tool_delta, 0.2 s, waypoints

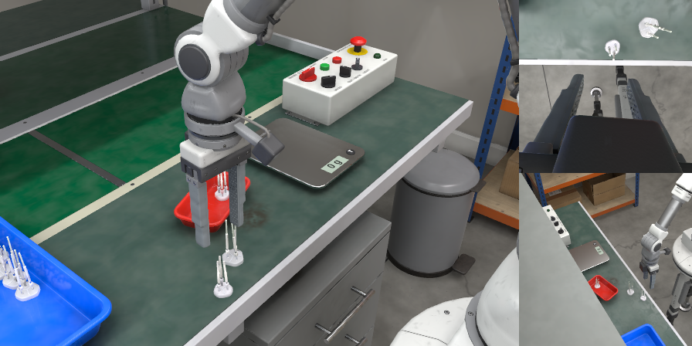R -52 489 586, 0 100 0, 70 0 71, 48. Camera 629, 0 57 82, 100 0 0

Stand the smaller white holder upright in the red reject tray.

R497511536500500501500
